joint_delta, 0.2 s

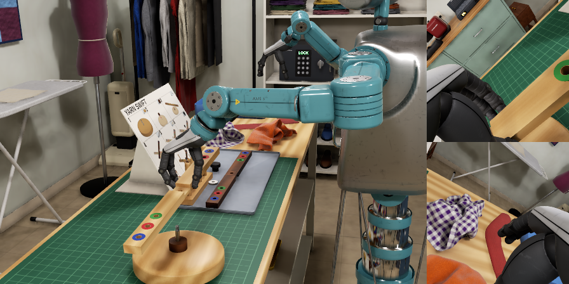R joints 57 50 -22 116 47 -107 42, 505 -335 276, 0 0 -100, 98 -20 0, 96, tips 15 -12 123, 21 106 124, 4 106 125. L joints 94 107 -93 113 74 -51 24, 385 542 182, 0 1 -100, -98 -21 0, 30, tips 13 -18 124, 22 -62 125, 4 -64 126. Torso joints 321. Base. Camera -201 1489 624, 45 -84 -30, -89 -46 -3

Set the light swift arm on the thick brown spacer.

R501500500500501499500500 L488498470459509548464485t503467490i499519493m500512495 B500500500
